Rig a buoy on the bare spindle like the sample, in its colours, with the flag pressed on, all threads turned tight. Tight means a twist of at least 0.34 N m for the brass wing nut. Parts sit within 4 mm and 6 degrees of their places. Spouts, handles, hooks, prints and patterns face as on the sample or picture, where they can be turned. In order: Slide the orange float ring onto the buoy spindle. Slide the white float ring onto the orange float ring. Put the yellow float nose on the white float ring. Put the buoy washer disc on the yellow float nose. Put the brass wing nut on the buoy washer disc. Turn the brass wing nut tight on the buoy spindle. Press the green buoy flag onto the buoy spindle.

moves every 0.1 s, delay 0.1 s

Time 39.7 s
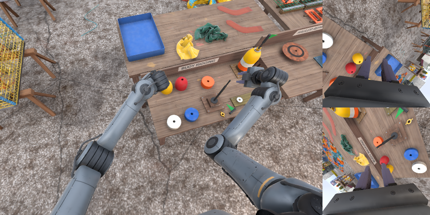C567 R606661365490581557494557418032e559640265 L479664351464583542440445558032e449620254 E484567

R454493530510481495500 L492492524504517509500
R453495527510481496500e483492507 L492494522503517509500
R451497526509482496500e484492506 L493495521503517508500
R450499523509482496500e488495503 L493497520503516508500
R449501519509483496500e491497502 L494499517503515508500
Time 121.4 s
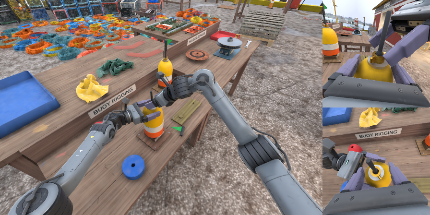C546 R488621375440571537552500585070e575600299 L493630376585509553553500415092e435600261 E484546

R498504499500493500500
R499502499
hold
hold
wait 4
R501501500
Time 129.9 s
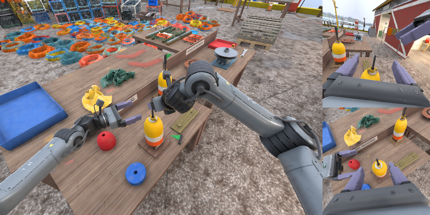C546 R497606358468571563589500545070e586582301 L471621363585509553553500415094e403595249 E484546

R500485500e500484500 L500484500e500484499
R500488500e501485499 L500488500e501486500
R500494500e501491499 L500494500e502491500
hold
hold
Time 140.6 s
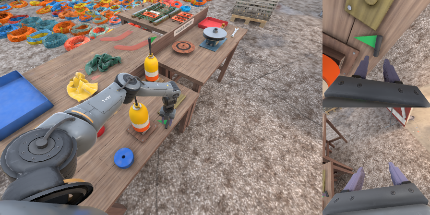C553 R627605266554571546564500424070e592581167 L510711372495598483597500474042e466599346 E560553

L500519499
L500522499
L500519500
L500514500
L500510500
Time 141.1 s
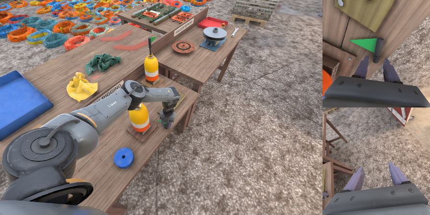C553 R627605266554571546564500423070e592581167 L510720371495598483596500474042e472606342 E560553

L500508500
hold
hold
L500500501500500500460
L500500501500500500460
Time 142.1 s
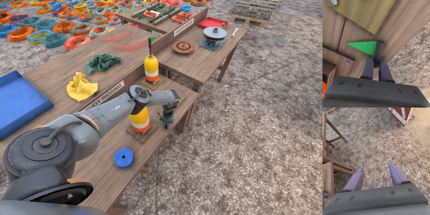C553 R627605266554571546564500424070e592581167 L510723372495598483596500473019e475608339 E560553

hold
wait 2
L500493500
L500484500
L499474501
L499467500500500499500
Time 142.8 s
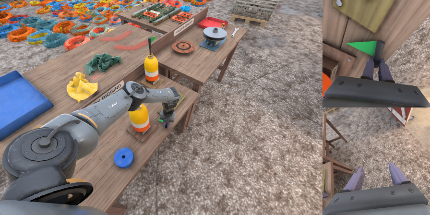C553 R627605266554571546564500424070e592581167 L510719371495598483596500473018e472606342 E560553

L499459498501504496500
L498453495503508491500
L497454493504510488500
L497457492504511487500
L498459491504511487500
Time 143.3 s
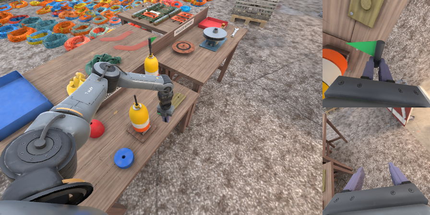C553 R627605266554571546564500424070e592581167 L509695369508599489591488461018e448590351 E560553

L498460491505511487500
L498460492505512487500
L497460492504512487500
L497460492504512487500
L497461492505511486500
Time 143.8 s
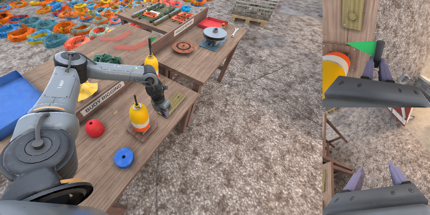C553 R627605266554571546564500424070e592581167 L507672365531595494575472441018e422579350 E560553

L496463493505511486500
L495465494504511487500
L494467495504511487500
L493469496505512487500
L491472497505512487500
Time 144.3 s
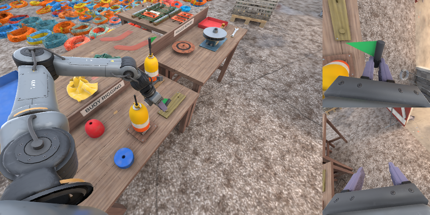C553 R627605266554571546564500424070e592581167 L505652361553585494552463423018e403570342 E560553

L491474498504511486500e473493481
L490476499504511486500
L489478499505511487500
L487482500505511487500
L486484502505512487500
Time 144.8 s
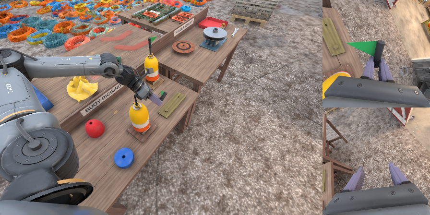C553 R627605266554571546564500424070e592581167 L499638360571570489524462411018e389565332 E560553

L484486503505512487500
L483488504504511487500
L483490504504511486500
L482493505505511486500
L481495506505511487500
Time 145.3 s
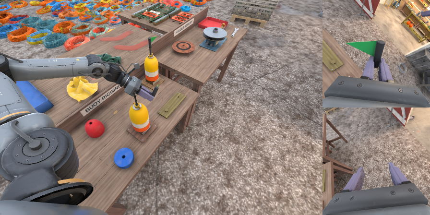C553 R627605266554571546564500424070e592581167 L490631362583551477494468405018e382563325 E560553

L480496507505511487500
L481496507505511487500
L480496506505512487500
L479496507505512487500
L480497507505511487500
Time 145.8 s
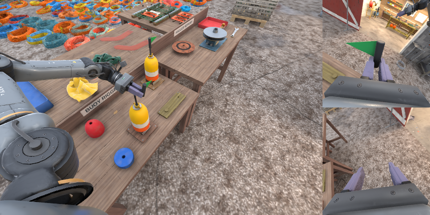C553 R627605266554571546564500424070e592581167 L478629366587533463466483407018e382564325 E560553

L481497506504510488500
L482497505504510489500
L487498504503507492500
L492499502502504495500
L496499501501502497500
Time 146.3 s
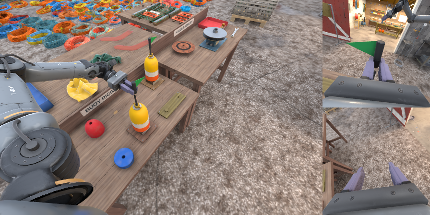C553 R627605266554571546564500424070e592581167 L469627369585519450450499414018e385568329 E560553

L499500500500501499500
hold
hold
L499504500
L499509501
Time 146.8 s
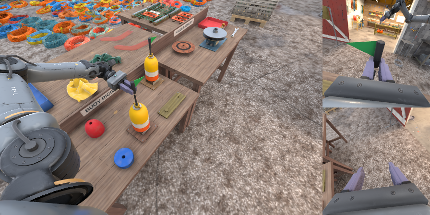C553 R627605266554571546564500424070e592581167 L468627369584518449448500415018e386569329 E560553

L499510501499500500500
L500509500
L500508500
L500508500
L500509500
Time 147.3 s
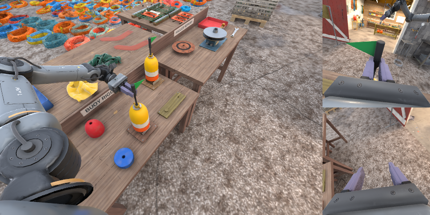C553 R627605266554571546564500423070e592581167 L468633369584518449448499415018e387571330 E560553

L500510500
L500510500
L500511500
L500509500
L500507500
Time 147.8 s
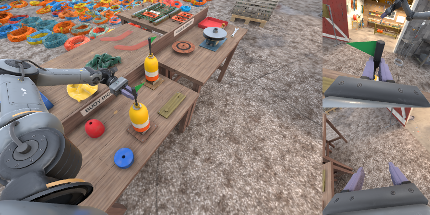C553 R627605266554571546564500423070e592581167 L468638369584518449448500415018e389574332 E560553

L499508499
L499510498
L499512497
L499513497
hold
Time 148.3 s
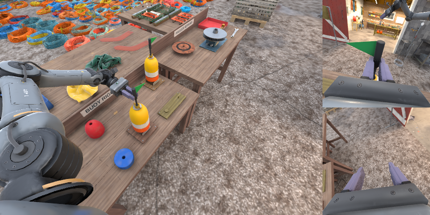C553 R627605266554571546564501424070e592581166 L468638369584516448448500415018e389576332 E560553

hold
L499511496
L499509496
L500506497
L500503497
L500500498
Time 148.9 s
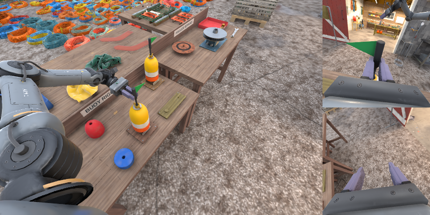C553 R627605266554571546564500423070e592581166 L468638369584517448448500415018e389575332 E560553

L499497498
L499495499
L500494501
L500496501
hold
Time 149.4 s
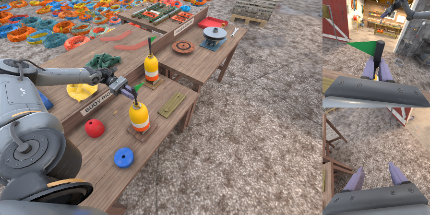C553 R627605266554571546564500423070e592581167 L468637369584518449448500414018e388574332 E560553

hold
hold
L499500501
L499502501
L500503500
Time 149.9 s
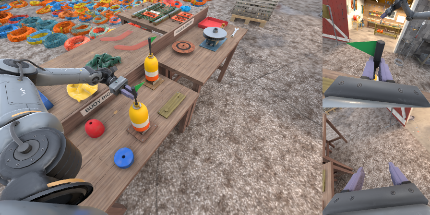C553 R627605266554571546564500424070e592581167 L468637369584518449448500414018e388574332 E560553

L500503500500500501524
hold
hold
L499500501
hold
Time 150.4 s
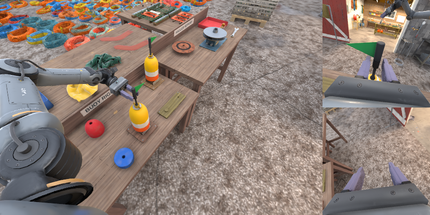C553 R627605266554571546564500424070e592581167 L468638369584518449448500414041e389574332 E560553

hold
L499500500
L495499503
L489498507
L481496512
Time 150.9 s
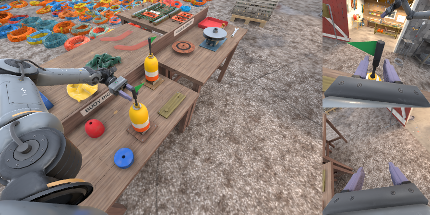C553 R627605266554571546564500424070e592581167 L466638370584518449448500414042e389574332 E560553

L474495517500500500533
L470494519
L468494520
L469494519
L472494518
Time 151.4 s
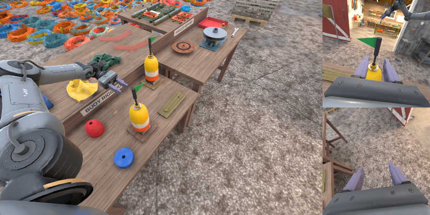C553 R627605266554571546564500424070e592581167 L450635379584518449448500414045e389575332 E560553

L479495513
L487497508
L494499504
hold
L500500500
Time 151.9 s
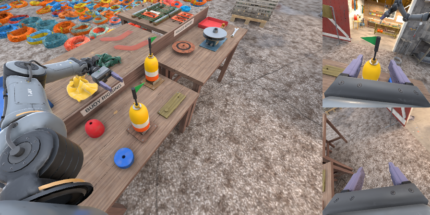C553 R627605266554571546564500423070e592581167 L442633385584518449448500414075e392577334 E560553

hold
hold
hold
hold
hold
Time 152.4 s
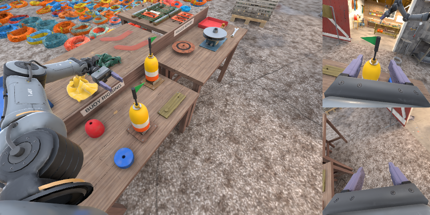C553 R627605266554571546564500424070e592581167 L442633385584518449448500414075e392577334 E560553

hold
hold
hold
hold
hold
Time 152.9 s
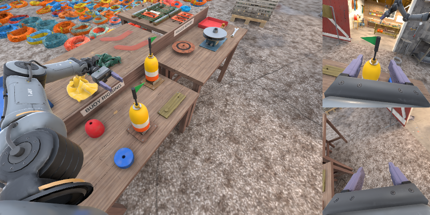C553 R627605266554571546564500424070e592581167 L442633385584518449448500414075e392577334 E560553

done
